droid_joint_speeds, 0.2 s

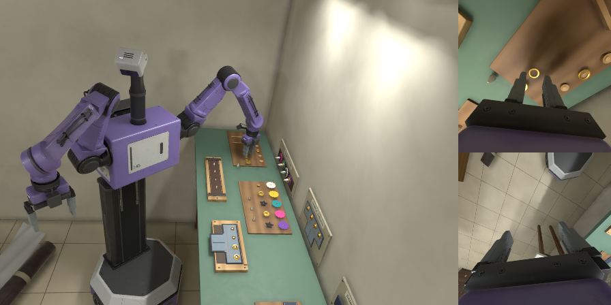R joints 165 -15 -54 102 51 -98 -26, 360 -466 335, 0 0 -100, 0 100 0, 94. L joints 164 28 -71 116 23 -39 -77, 175 613 49, 0 0 -100, 5 100 0, 35. Torso joints 737. Base. Camera 1165 -666 1099, -55 63 -55, 69 72 12

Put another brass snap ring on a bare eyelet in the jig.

[0.00, 0.00, 0.00, 0.00, 0.00, 0.00, -0.01, 0.00, -0.19, 0.11, 0.05, -0.01, 0.25, 0.14, -0.27, 0.63, 0.000, 0.000, 0.000, 0.00]
